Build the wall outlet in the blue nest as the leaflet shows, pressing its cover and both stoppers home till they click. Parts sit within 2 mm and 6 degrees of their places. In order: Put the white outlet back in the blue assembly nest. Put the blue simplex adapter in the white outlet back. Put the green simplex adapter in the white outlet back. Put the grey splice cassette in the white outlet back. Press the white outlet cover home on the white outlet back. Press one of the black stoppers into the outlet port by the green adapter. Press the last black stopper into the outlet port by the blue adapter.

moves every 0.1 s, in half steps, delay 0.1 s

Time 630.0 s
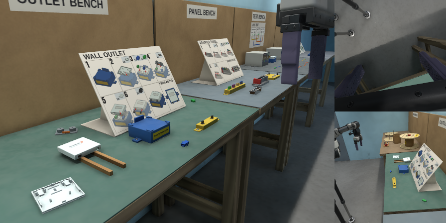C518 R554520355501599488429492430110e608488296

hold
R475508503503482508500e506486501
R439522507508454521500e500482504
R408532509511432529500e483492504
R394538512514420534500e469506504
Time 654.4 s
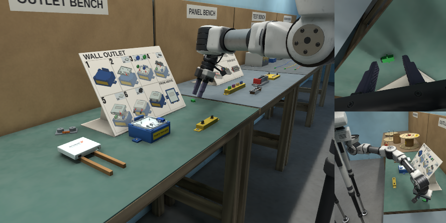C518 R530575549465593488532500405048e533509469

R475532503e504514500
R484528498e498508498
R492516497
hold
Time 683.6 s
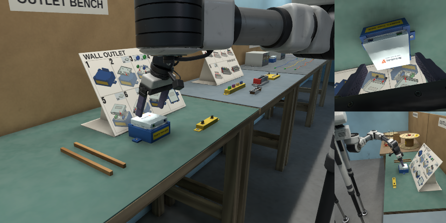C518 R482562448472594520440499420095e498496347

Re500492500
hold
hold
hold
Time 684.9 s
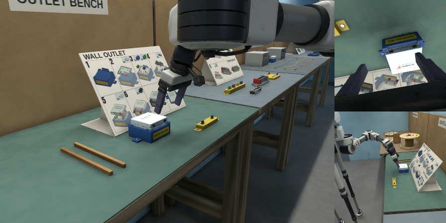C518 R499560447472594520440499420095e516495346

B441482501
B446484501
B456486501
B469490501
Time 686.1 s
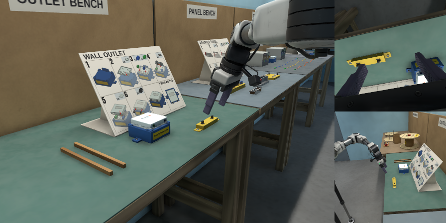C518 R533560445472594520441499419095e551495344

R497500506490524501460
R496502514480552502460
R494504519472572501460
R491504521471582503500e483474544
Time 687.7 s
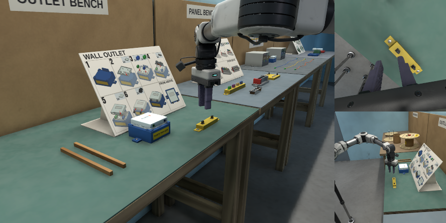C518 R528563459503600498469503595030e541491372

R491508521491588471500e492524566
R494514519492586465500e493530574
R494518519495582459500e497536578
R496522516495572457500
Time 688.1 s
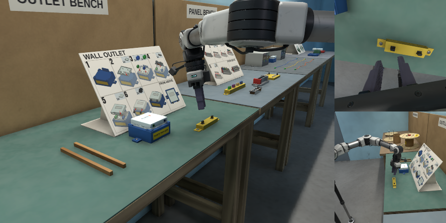C518 R526565463521597485531508595030e539497385

R501532506496552467500
R504530500498530482500
R504520496501512492500
R502508498
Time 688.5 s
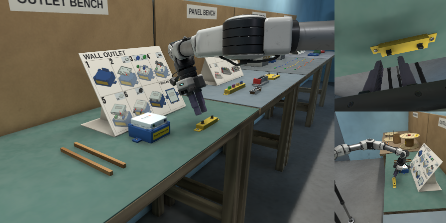C518 R526570465533591475560501580030e539504397

hold
R500500500500500502500
hold
R500502500
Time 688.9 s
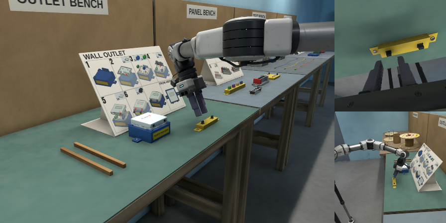C518 R526571465534591474561500579030e539505397

R502516498
R505530495
R507534493
R509526493
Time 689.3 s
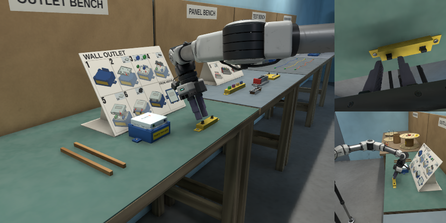C518 R527574464533591474561500579030e539507397

R507514495
hold
hold
R500500500500500500470
hold
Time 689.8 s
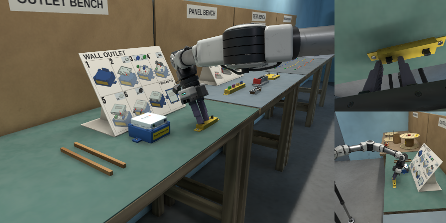C518 R528577463533591474561500579030e539509395

hold
hold
hold
hold
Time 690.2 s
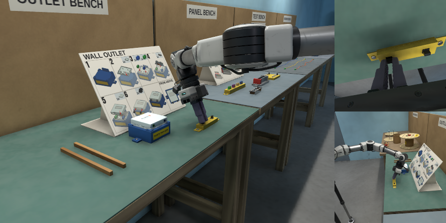C518 R528577463533591474561500579010e539509395

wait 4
R498502502
hold
hold
R498494500
R498484500
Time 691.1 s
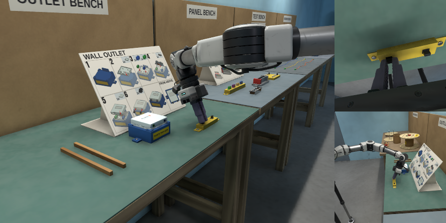C518 R528577463534591474561500580010e539509396

R498464502e498478500
R500452502e498468498
R500462502500500500500
hold
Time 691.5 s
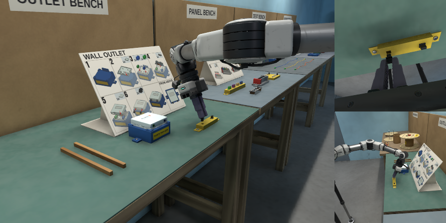C518 R528571463533591474561500579010e539505395

R500500500
hold
R498500496502500502500
R482496484514500518500
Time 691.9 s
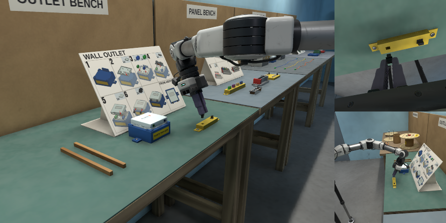C518 R528569463534591474561500580010e539504395

R462490467528500538500
R449486454538498551500e508468364
R445488451542500555500e519476355
R444492449544500555500e531492355
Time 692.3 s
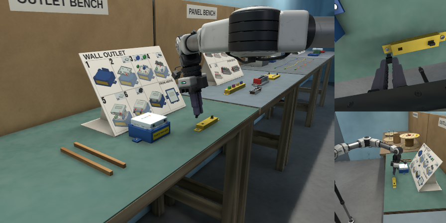C518 R521568458512599490560501580010e539500378

R442492449546500558500e541506354
R444498447546500558500e555526359
R444500449545500560500
R442506449543500559500
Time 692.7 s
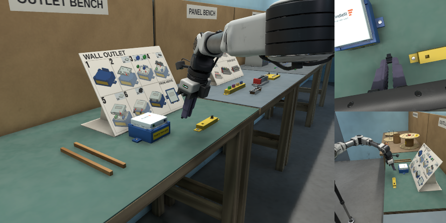C518 R511567448477596516560501580010e548501349

R442506447546500558500
R444514447546500558500
R443522451542500557500
R451520474529500542500
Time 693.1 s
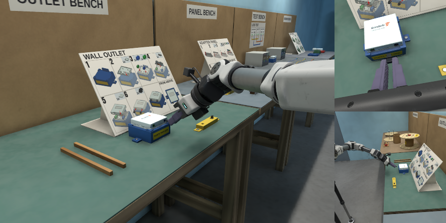C518 R498568436438564546560500580010e566520326

R458516495517500524500
R473508503
hold
hold
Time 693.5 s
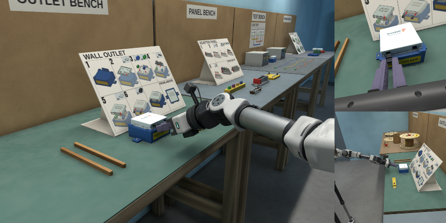C518 R490571433428543554560501580010e577538324

R500502500
hold
R496504504502500502500
R493504505504500502500
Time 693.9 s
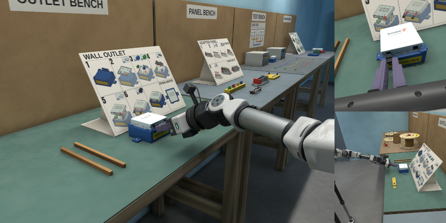C518 R490571433427543554560501580010e577538324

R489504507
R489502509
R489500511
R489502509
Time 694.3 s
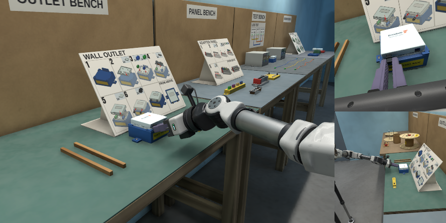C518 R488572435427541555560500580010e576540326

R491502505
R493504505
hold
hold
hold
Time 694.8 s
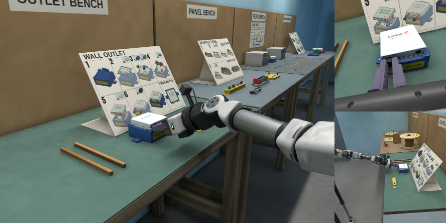C518 R487572435427541555560500580010e575540326

R498502500
R502500498e506508499
R504500498e506508499
hold
hold
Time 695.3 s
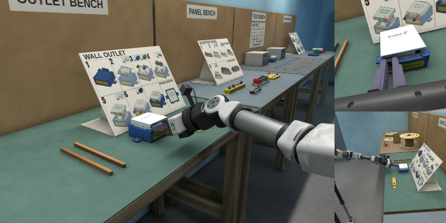C518 R487572435427541555560500580010e576541326

hold
hold
R500500498500500500514
R502500498500500500511
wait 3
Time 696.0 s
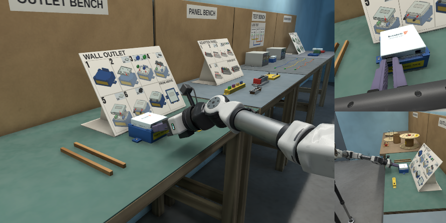C518 R487572435427541555560500580018e576541326

hold
hold
hold
R516496488
R532488482498500498500
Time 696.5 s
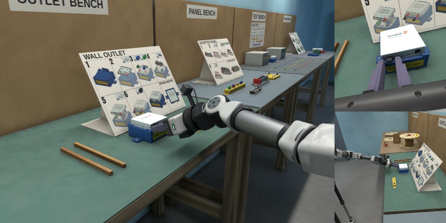C518 R488572435427541555560500580021e576541326

R542470501488500484500
R546456536476500467509
R555454565463500453500e381342556
R564464574458500445500e380346595
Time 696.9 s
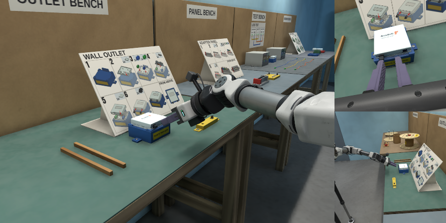C518 R495567436432553551560500580021e571528324

R569478579454500442500e393372620
R571488579455500440500
R571496579455500440500
R571502579455502440500
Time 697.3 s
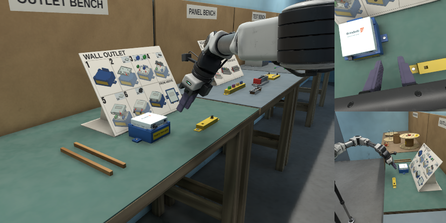C518 R510561453465590526560501580030e549502347

R571504579455502440500
R573508579455500440500
R574518577455500440500
R570530573456500445500e504532670
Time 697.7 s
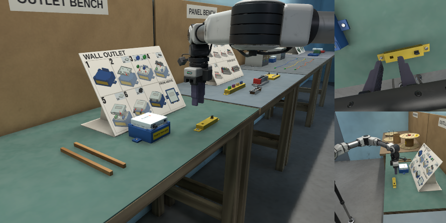C518 R525562469506600495560501580030e539498380

R558542553467500458500e513534630
R543544531479500471500
R523528509489500487500
R508510501496500496500
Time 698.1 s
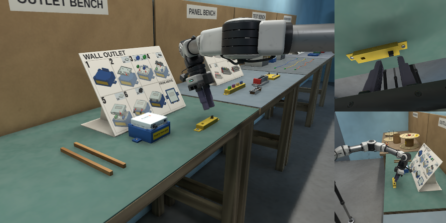C518 R536570479533591474561500579030e541505408

R500502500
hold
R500504500
R504516496
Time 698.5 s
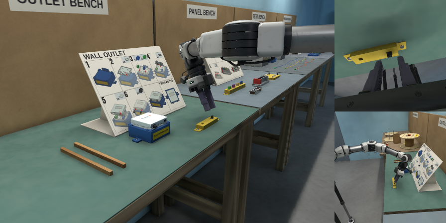C518 R536571479534590474561500579030e541506409

R509530491
R511534489
R509528491
R504514496
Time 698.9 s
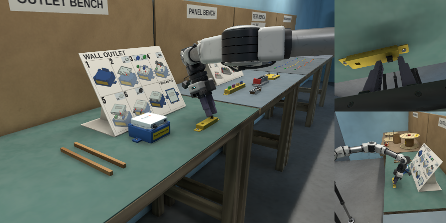C518 R538576477533591474561500579030e541509408

hold
R500500500
R500500500500498500470
hold
R500500500500500500500
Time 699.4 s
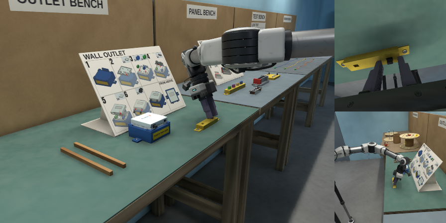C518 R538577477534591474560500580030e541510407

hold
hold
hold
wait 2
R500494500
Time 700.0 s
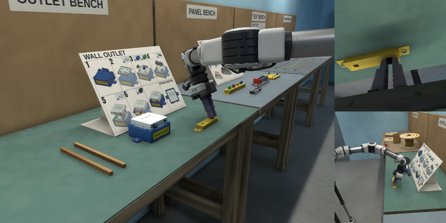C518 R538577477534591474560500580010e541510407

R500484500
R500464500e498476496
R500452500e499470494
R500464500e498478498
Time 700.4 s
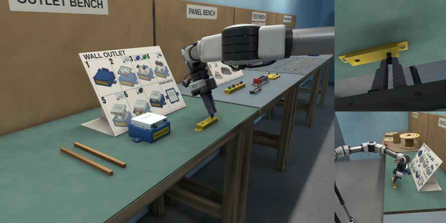C518 R538572477533591474560500580010e541508407

hold
hold
hold
R482496482514500518500
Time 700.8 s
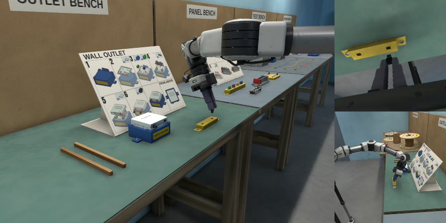C518 R538570477534591474560500580010e541506406

R460492463530500538500
R446486447540500551500e491462358
R442486445544500555500e503462351
R440490445546500558500e516474349
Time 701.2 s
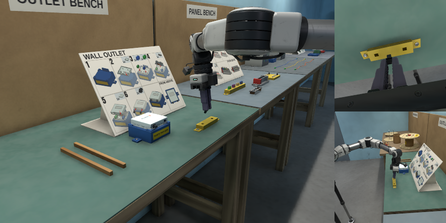C518 R530568469507600494560501580010e539501389

R440494443546500558500e527492352
R442496443546500558500e539506358
R442500443544500557500
R440506443544500557500
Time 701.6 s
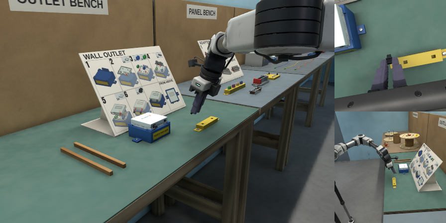C518 R518567457467591525560500580010e544498359

R440506443546500558500
R442516443545500560500
R442520447544500557500
R449520470531500542500
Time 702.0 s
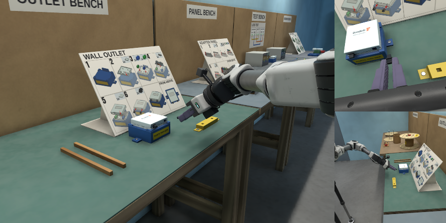C518 R507569446435559549560500580010e558515333

R457514491517500524500
R473508503507498511500
R488504501
hold
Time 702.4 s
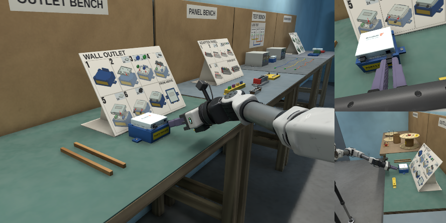C518 R500571444427542555560500580010e569534327

hold
R493500505
R487500511
R484500512498500500500
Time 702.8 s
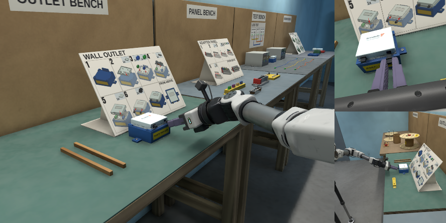C518 R498571444427542554560500580010e569534328

R484500512
R487500511e493506511
R489502509e495508509
R491502505
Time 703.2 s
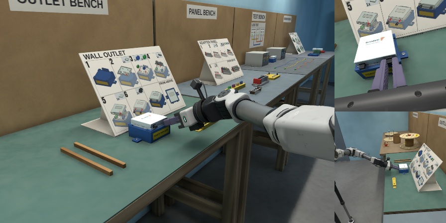C518 R495571447427542554560501580010e566534330

R493502505
hold
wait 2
R493502505
hold
